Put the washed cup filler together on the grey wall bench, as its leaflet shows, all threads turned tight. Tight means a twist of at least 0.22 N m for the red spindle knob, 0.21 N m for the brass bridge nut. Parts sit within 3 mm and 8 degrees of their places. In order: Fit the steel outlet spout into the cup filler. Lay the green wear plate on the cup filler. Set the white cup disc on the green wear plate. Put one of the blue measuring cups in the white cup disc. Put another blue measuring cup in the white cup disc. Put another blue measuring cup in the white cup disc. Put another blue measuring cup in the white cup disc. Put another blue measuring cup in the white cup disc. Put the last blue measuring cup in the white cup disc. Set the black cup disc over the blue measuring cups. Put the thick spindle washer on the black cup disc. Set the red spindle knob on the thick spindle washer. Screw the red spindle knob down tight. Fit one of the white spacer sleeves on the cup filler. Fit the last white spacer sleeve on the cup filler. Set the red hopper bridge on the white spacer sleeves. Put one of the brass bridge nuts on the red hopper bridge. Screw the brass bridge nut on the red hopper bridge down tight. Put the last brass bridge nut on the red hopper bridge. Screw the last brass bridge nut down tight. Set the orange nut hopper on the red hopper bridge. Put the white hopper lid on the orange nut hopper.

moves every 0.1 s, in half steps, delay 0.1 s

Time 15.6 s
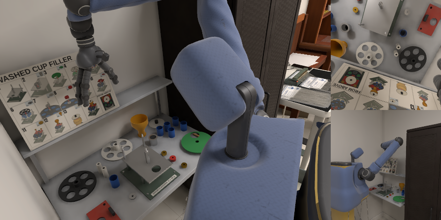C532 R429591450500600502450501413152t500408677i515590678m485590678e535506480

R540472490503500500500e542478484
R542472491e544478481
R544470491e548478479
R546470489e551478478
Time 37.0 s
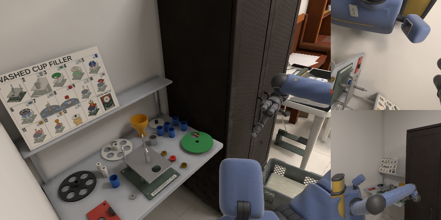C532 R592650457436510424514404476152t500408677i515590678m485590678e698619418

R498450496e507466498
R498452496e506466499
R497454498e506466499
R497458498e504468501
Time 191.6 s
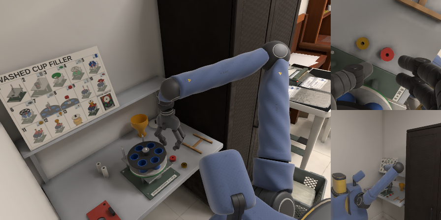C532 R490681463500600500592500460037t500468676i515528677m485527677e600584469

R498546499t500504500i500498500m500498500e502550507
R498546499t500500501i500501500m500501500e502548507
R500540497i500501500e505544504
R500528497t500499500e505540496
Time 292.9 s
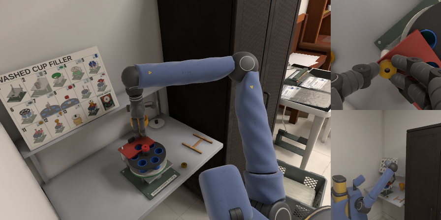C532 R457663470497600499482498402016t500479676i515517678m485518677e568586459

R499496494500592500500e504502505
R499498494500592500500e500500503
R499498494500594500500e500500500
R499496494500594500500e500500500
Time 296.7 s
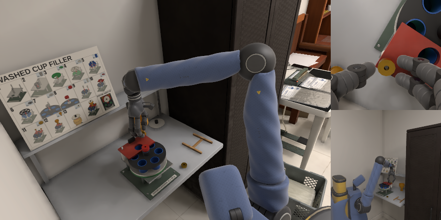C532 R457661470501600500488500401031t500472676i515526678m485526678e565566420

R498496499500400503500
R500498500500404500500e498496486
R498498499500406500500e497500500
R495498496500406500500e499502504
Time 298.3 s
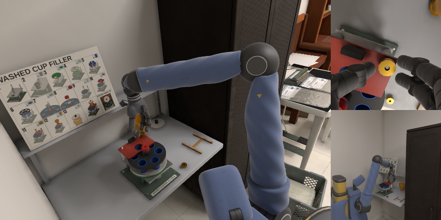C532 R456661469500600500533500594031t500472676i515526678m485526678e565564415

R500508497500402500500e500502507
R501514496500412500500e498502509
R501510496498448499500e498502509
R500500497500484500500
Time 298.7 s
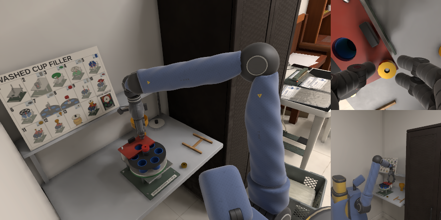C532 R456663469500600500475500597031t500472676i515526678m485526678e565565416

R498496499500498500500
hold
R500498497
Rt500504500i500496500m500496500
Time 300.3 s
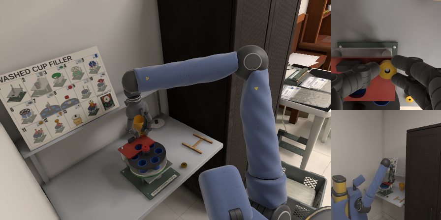C532 R456663470500600500588500548016t500480676i515517677m485519677e567575441

R501498498500600500500
R501498498500600500500
R501498498501600498500
R501498496501598498500e494516528
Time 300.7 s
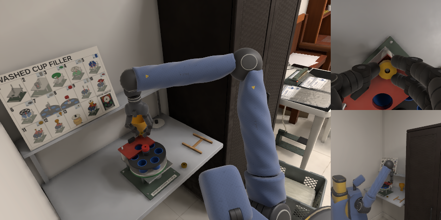C532 R456663470500600500597500474016t500479676i515517677m485519677e566580450

R501498496500598500500
R501498496500596500500
R501498496500596500500e495518524
R502498494501596498500
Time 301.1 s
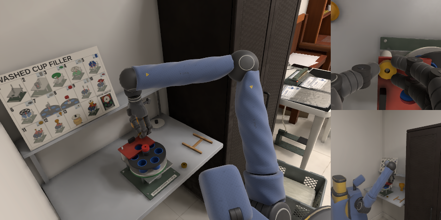C532 R456663470500600500554500416016t500479676i515517677m485519677e566583455

R502498494501594498500e496508509
R499498494500592500500e500502503
R500498493500592500500e502500501
R500498493500592500500e500502503
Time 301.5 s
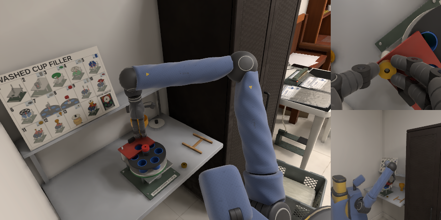C532 R457663470500600500485500401016t500479676i515516677m485519677e566584456

R499498494500592500500e499502502
R499498494500592500500e498502503
R498498493503592500500e498502503
R498498493503592500500e498502503
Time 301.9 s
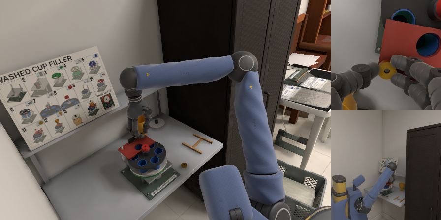C532 R457663470500600500424500435016t500479676i515516677m485519677e566584456

R498498493500592500500e498502503
R498498493500592500500e499502504
R496498495500590500500e499502504
R496498495500592500500e500504503
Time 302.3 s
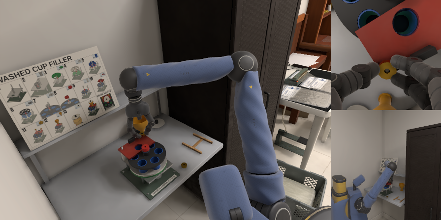C532 R457663469500600500400500499016t500479676i515516677m485519677e566584457

R496498495500592500500e499504502
R496498495502590501500e498502503
R496498495502592501500e499502504
R495498496500592500500e498502503
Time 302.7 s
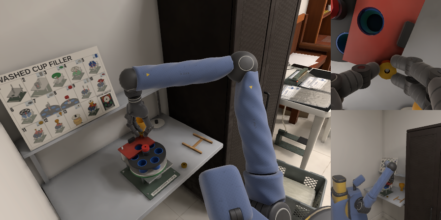C532 R457664469500600500424500564016t500479676i515516677m485519677e566584457

R495498496500584500500e496502502
R497498498500550500500
hold
hold
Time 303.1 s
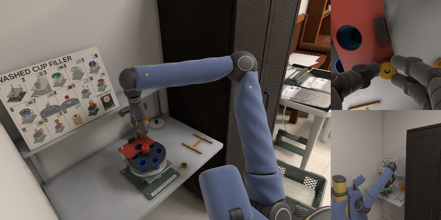C532 R456664469500600500455500589016t500479676i515516677m485519677e566584457

R498498496t500518493i500489496m500487495
R498498496500496500500t500509497i500495498m500494498e502496494
R498496496500488500500t500499500i500499500m500499500e503486480
R498488496500470500500t500498500i500501500m500501500
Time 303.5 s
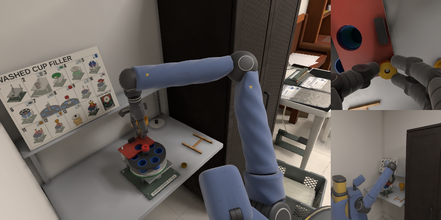C532 R456663469500600500452500587018t500478676i515517677m485520678e566583455

R500480497500450500500t500497500i500503500m500503500
R500484497500426500500t500497500i500504500m500503500e502484474
R501492496500408500500t500496500i500507500m500505500e504482471
R502498497500402500500i500506500e506482472
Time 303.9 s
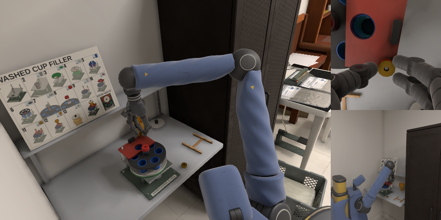C532 R456661469500600500414500551025t500475676i515521677m485523678e566579448

R502498501500402500500t500498500i500505500
R501496498500402500500e503484470
R501498498500402500500t500499500
R501496498500400500500e502480464
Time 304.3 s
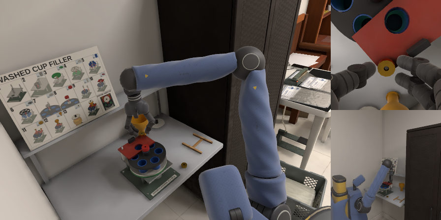C532 R457661469500600500402500479031t500473676i515526678m485526678e567575441

R500498500500398500500
R500498500500396500500e501480458
R500498500500396500500
R498496499500396500500
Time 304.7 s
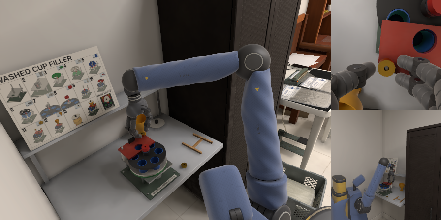C532 R457661470501600500446500416032t500472676i515526678m485526678e567570431

R498498499500394500500e498484456
R498498499499392502500
R500496497499392502500e496484455
R498498499500394500500
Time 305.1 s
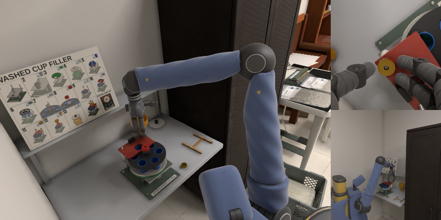C532 R456661470500600499525499403032t500472676i515526678m485526678e566566421

R498496499502398501500
R498498499500404500500e498496486
R500496497499406502500e500500503
R497498498499406502500e501502506
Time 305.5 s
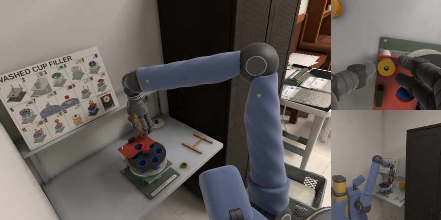C532 R456661470500600500585500447032t500472676i515526678m485526678e565565415

R498498496500406500500e499502504
R499498494500406500500e498502503
R498496496500406500500e499500504
R498496496500406500500e499502504
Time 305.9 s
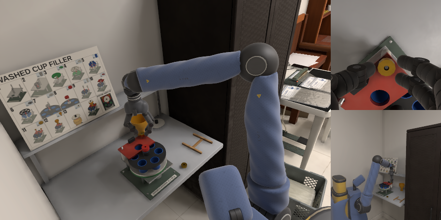C532 R456661470500600500599500516032t500472676i515526678m485526678e565565415

R498498496500406500500e499502504
R499498494500404500500e500502503
R501498496500406500500e500500503
R501498496500406500500e500500503
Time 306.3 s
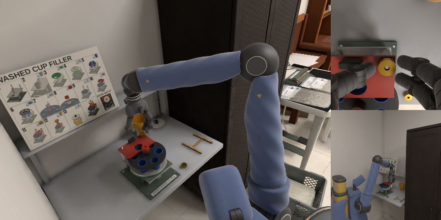C532 R456661469500600500563500578032t500472676i515526678m485526678e565565415

R501498496500406500500e499500504
R501502496500404500500e499502504
R501510496498402499500e498504509
R501514496498414499500e497504510
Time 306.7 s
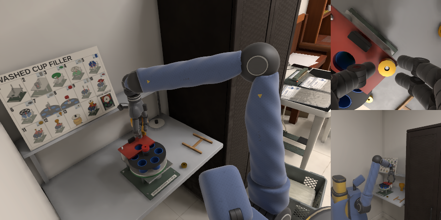C532 R456662469500600500495500600032t500472676i515526678m485526678e565565415

R500508497500452500500e500502507
hold
hold
hold
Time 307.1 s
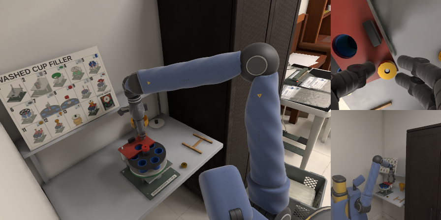C532 R456663469500600500474500596032t500472676i515526678m485526678e565565416

R500498497500504500500t500504500i500496500m500495500
R500498497500510500500e502506521
R498498499500518500500t500504500m500495500e504510538
R498498499500526500500t500504500i500496500m500495500e504516548
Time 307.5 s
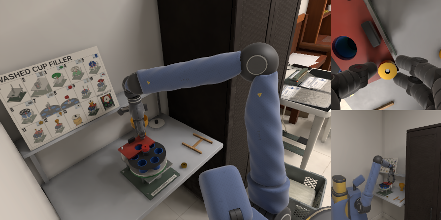C532 R456663469500600500481500598024t500476676i515523678m485522678e566566420

R500498497500542500500t500499501m500495500e505522561
R500498497501560498500i500496501m500499500e502522558
R498498499501580498500i500496500m500500499
R497496498501596498500i500496500
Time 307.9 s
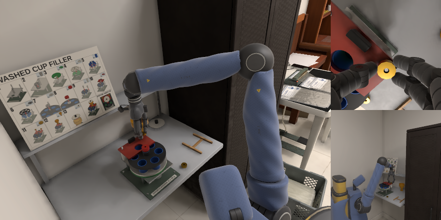C532 R456663469500600500526500597022t500475677i515519678m485521678e567570432

R497498498500602500500i500495500
R500498497500604500500t500508498i500496499m500494499
R501498498501604498500t500515494i500491496m500487496
R501498496501602498500t500521491i500486493m500483494
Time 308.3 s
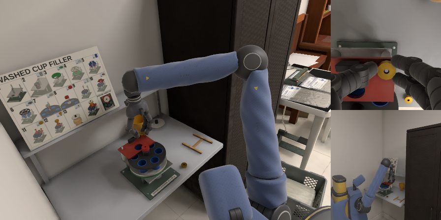C532 R456663470500600500587500550019t500477677i515516678m485521678e567575441

R501498496500600500500i500486494e495520536
R501498496500600500500m500484494
R499496494501600498500m500484494
R499496494500600500500
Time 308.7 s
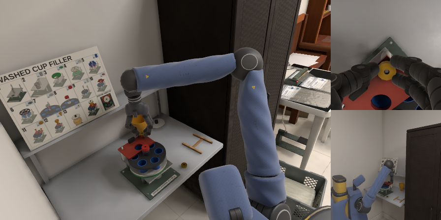C532 R456664470500600500597500475017t500479676i515515677m485520678e566579449

R500496493500596500500t500518493e497520530
R499496494500594500500
R498496493501596498500
R498496493500596500500e495514521
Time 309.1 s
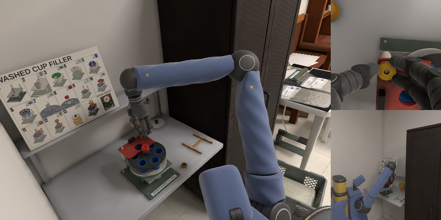C532 R457664470500600500555500416017t500478676i515515677m485520678e566584456

R498496493502594501500e498506509
R498496493502592501500e498502503
R496496495500590500500e496502502
R496496495500592500500e496502502
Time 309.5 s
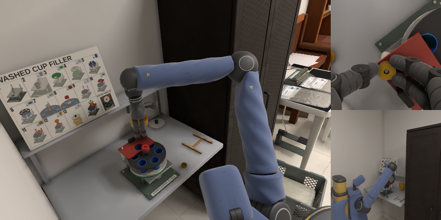C532 R457664470500600500487500401017t500478676i515515677m485520678e566584457

R496496495500592500500e499500502
R496496495500592500500e499500502
R495498496502592501500t500519492i500489495e498502503
R495496496503592500500e497502500
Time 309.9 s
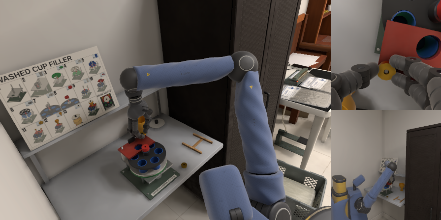C532 R457664469500600500426500433017t500478676i515515677m485520677e566584457

R497496498500592500500e497500500
R497498498500592500500e499500502
R497496498500592500500e499502502
R497496498502592501500e496502502
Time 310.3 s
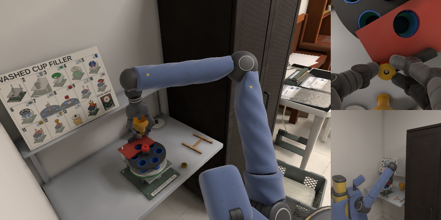C532 R457664469500600499400500497017t500478676i515515677m485520678e566584457

R497496498503592500500e497502500
R497496498500592500500e496500502
R498496499500592500500e499502502
R498496499502592501500e499502502
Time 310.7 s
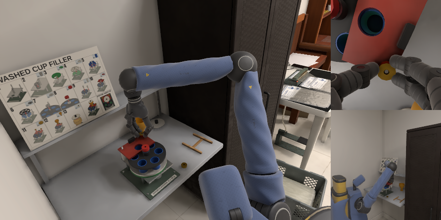C532 R456664469500600500422500563017t500478676i515515677m485520678e566585457

R500496497502586501500e499502502
R500496497500554500500
hold
R501496498500502500500
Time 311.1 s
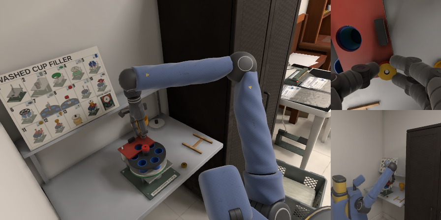C532 R456664469500600500454500589017t500479676i515515677m485520678e566585457

hold
R500498497
Ri500489496m500483494
hold
hold
R500498497500500500500
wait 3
Rt500517493i500490496
R500496497500496500500t500508497i500495498m500492497e500496493
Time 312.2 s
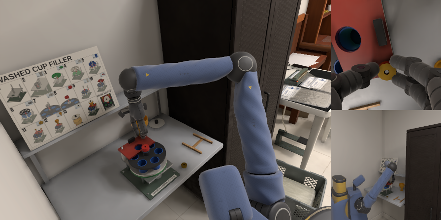C532 R456664469500600500455500589017t500479676i515515677m485520678e566585458

R502494497500488500500t500499500i500501500m500500501e503486480
R502486497500470500500t500499500i500502500m500502500
R502480497500450500500t500498500i500502500m500503500
R501484498500428500500t500497500i500503500m500503499
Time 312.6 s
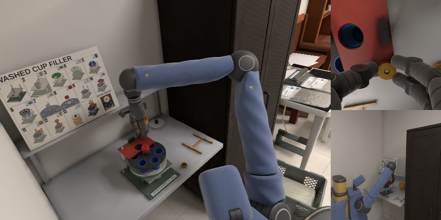C532 R456662469500600500441500580021t500477676i515517677m485522678e566582453

R501494498500410500500t500496500i500507500m500504500e501482471
R500498497500402500500i500507500
R502496497500400500500t500498500i500506500e503480470
R501496498500402500500i500504501
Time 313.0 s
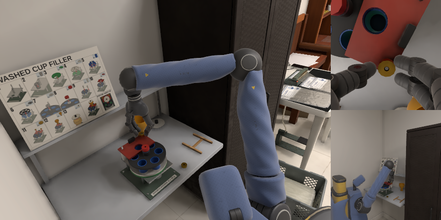C532 R456661469500600499403500525029t500473676i515524677m485526678e567577446

R501498498500402500500m500501500e502482467
R500498500500400500500
R500496500500398500500e501480461
R500498500500396500500
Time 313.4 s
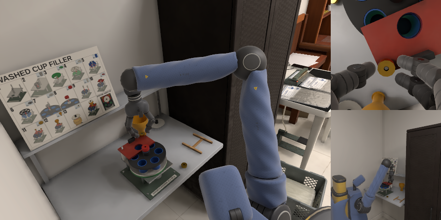C532 R457661469500600499413500451032t500472676i515526678m485526678e567573437

R500498497500396500500
R498496499499396502500e501482458
R500496500499394502500
R498496499502392501500
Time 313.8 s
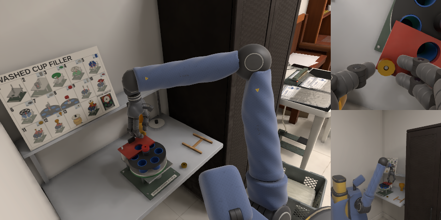C532 R457661470500600499474499404032t500472676i515526678m485527678e567569427

R498498499502392501500e495484454
R498498496500392500500
R498498496500400500500
R498498499499406502500e497494478
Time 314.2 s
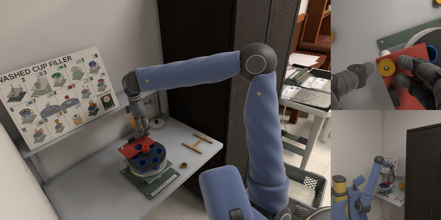C532 R456661470501600500553500415032t500472676i515526678m485527678e565565417

R498498499499406502500e499498494
R498496499500404500500e500500503
R498496496500404500500e499502504
R496498495500406500500e499502504
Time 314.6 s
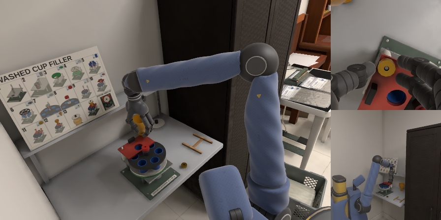C532 R456661470500600500596500472032t500472676i515526678m485527678e565565415

R498498496500406500500e499502504
R499498494500408500500e500500503
R499498494500406500500e500500503
R501496496500406500500e500502503
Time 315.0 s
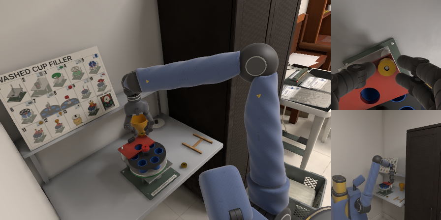C532 R456661469500600500591500542032t500472676i515526678m485527678e565565415

R500498497500406500500e499502504
R500498497500406500500e499502504
R501498496498406499500e499500504
R501502496498404499500e499502504
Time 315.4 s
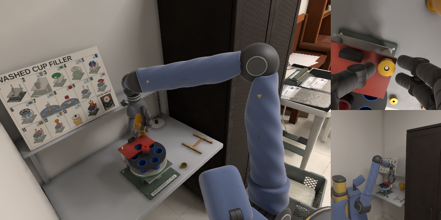C532 R456661469500600500540500592032t500472676i515526678m485527678e565565415

R501510496500404500500e501502508
R501514496500414500500e500502510
R501508496500450500500e500502507
R500500497
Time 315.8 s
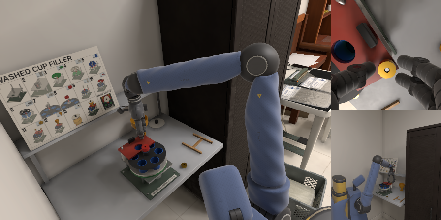C532 R456664469500600500476500597032t500472676i515526678m485527678e565565416

hold
hold
R500498497500504500500t500504500i500495500m500495500
R498498499500510500500e501506523
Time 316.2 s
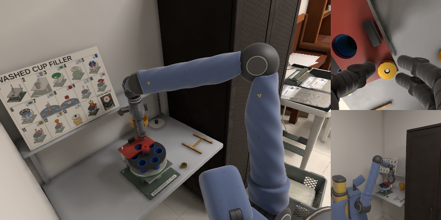C532 R456664469500600500474500597032t500472676i515526678m485527678e565565416

R498498499500518500500t500504500i500495500e503512537
R500498497500526500500t500504500i500495500m500495500e505516546
R500498497500542500500t500504500i500495500m500495500e504522562
R500498497500558500500t500499500i500495500m500499500
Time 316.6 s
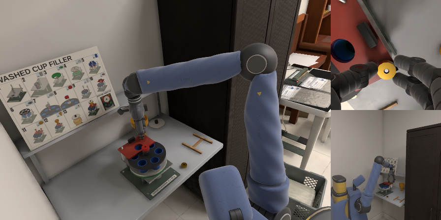C532 R456664469500600500491500600021t500477676i515520678m485521678e567568426

R498498499501580498500i500495500m500501500
R497496498501598498500t500508497i500496498m500495498
R497498498501604498500t500517494i500491496m500488496
R501498498500604500500t500522492i500487494m500482494
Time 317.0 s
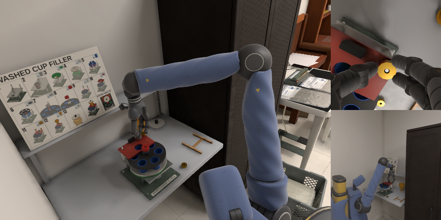C532 R455664469500600500552500585019t500477676i515517678m485521678e567572435

R501498498500604500500t500520492
R501498498501600498500i500487494
R501496498501600498500i500487495m500483494
R501496496500602500500
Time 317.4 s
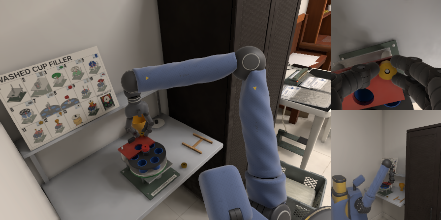C532 R456664470500600500597500523017t500479676i515516677m485520678e567577445

R501496496500600500500
R501496496501598498500e494518528
R502496494501596498500
R500496493500594500500
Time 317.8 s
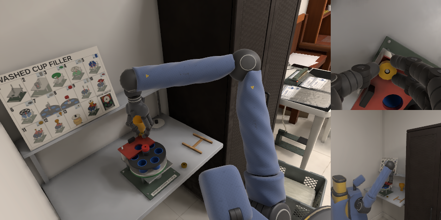C532 R456664470500600500586500449017t500479676i515516677m485520678e566582453

R499496494500596500500e495518526
R499496494500596500500
R499496494501594498500e494508511
R499496494501592498500e496500499
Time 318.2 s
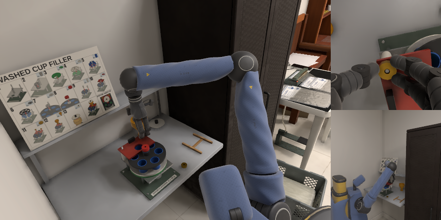C532 R457664470500600500530500405017t500479676i515516677m485520678e566585457

R498496493501592498500e498500499
R498496493500592500500e500502500
R498496493500590500500e500502500
R498496493502592501500e499500502
